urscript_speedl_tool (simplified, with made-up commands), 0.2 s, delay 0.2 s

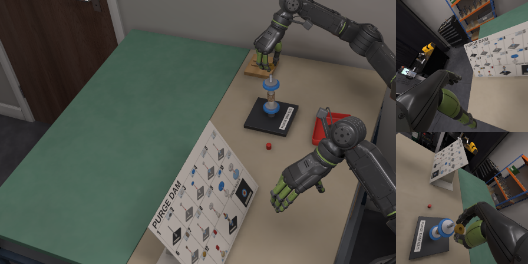R 120 1222 1525, -1 100 1, -80 -1 -60, 19, tips 15 25 125, 24 59 125, 7 60 127, -10 43 56, -22 42 51. L 131 1095 861, 0 100 0, 98 0 21, 96, tips 15 12 123, 21 -106 124, 4 -106 125, -13 -107 122, -28 -104 102. Base. Camera 1459, -7 70 71, 99 10 0

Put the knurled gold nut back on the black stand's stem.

right: speedl(in_tool([0.029, 0.020, 0.009, -0.01, -0.05, 0.00]), a=5)
right: rq_move(244)
right: set_thumb([0.000, 0.000, 0.000])
right: set_index([0.000, 0.000, 0.000])
right: set_middle([0.000, 0.000, 0.000])
right: set_ring([0.000, 0.000, 0.000])
right: set_little([0.000, 0.000, 0.000])
left: speedl(in_tool([0.000, 0.000, 0.000, 0.00, 0.00, 0.00]), a=5)
left: rq_move(0)
left: set_thumb([0.000, 0.000, 0.000])
left: set_index([0.000, 0.000, 0.000])
left: set_middle([0.000, 0.000, 0.000])
left: set_ring([0.000, 0.000, 0.000])
left: set_little([0.000, 0.000, 0.000])
set_base([0.000, 0.000, 0.00])
